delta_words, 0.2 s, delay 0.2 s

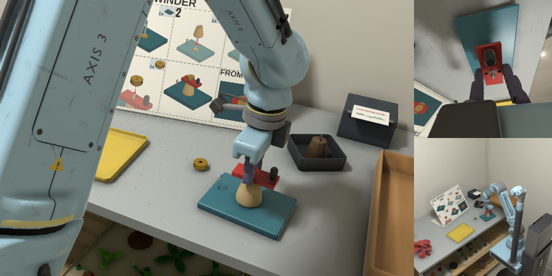R 113 387 555, 0 100 0, -44 0 -90, 31. Base. Camera 1287, 4 52 85, 100 -7 0

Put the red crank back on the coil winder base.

R down 1 open 15 B500500500
